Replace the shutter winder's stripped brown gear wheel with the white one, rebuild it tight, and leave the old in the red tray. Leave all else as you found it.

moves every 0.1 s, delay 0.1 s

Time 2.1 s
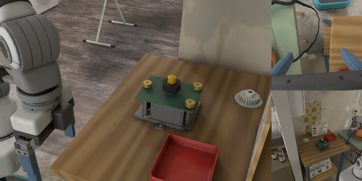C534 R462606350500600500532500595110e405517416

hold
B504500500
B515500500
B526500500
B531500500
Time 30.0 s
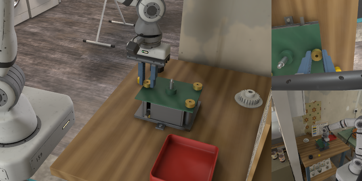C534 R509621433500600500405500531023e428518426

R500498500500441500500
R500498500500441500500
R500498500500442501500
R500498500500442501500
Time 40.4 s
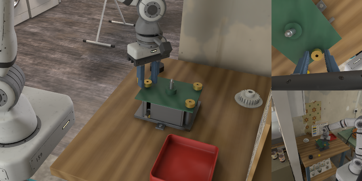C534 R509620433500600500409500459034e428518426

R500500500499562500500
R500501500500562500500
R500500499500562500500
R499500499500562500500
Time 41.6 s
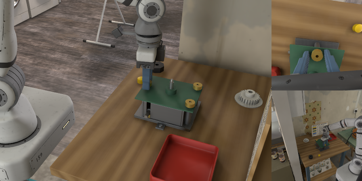C534 R509620433500600500518500598034e428518426

R500500500500500500466
hold
hold
hold
R500499499500498500500
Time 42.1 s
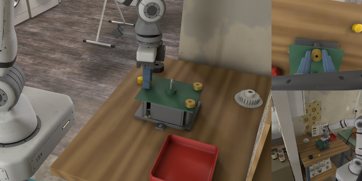C534 R509620433500600500518500598023e428518426

R500499500500481500500
R500499500500458500500
R500499500500445500500
R500499500500442500500
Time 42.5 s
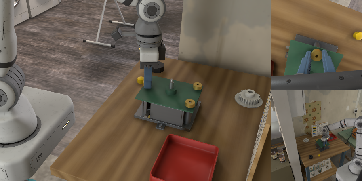C534 R509620433500600500489500599023e428518426

R500499500500441500500
R500499500500441500500
R500498500500441500500
R500498500500441500500
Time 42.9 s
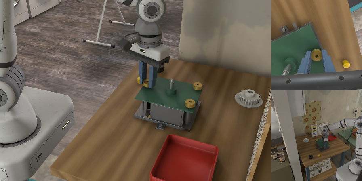C534 R509620433500600500418500558023e428518426

R500498500500441500500
R500498500500441500500
R500498500500441500500
R500498500500441500500
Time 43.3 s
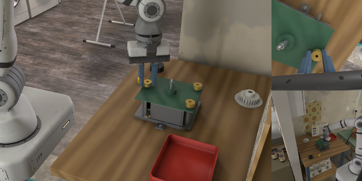C534 R509620433500600500403500476023e428518426

R500498500500440500500
R500497500500442500500
R500498500500460500500
R500500500500483500500
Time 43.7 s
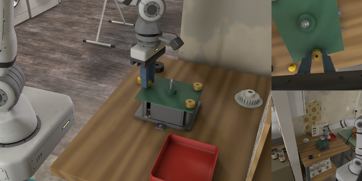C534 R509620433500600500461500408023e427518426

hold
hold
R500490500500510500500
R499481501500521500500
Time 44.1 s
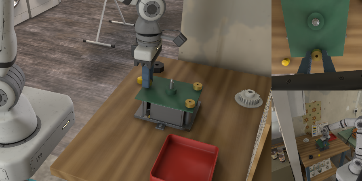C534 R509620433500600500468500405023e428518426

R496478505500537500500
R493483510500550500500
R489489515500557500500
R486495517500559500500
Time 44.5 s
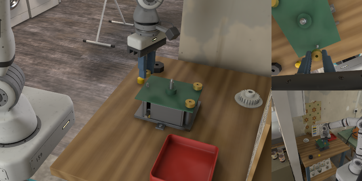C534 R508612435501600500427500432023e423517426

R485499518500559500500
R486502519501559501500
R486505519501559501500
R487508517500559500500
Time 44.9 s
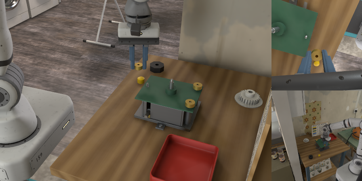C534 R502611442500600500401500510023e418516427

R490513513500559500500
R493519509500559500500
R496522505500559500500
R498523502500559500500
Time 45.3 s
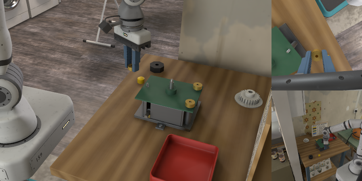C534 R497617448500600500442500582023e418516427

R499523500500559500500
R500524499500555500500
R500527500500537500500
R500529500500518500500
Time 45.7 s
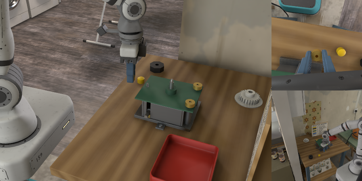C534 R497627449500600500522500598023e423517429

R500526500500506500500
R500519500
R500509500
R500503500
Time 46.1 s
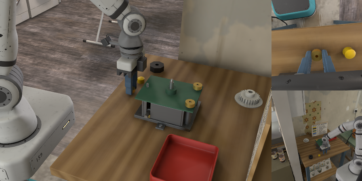C534 R497638449500600500538500593023e430518431

hold
hold
R500500500
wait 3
R500500500500500500519
hold
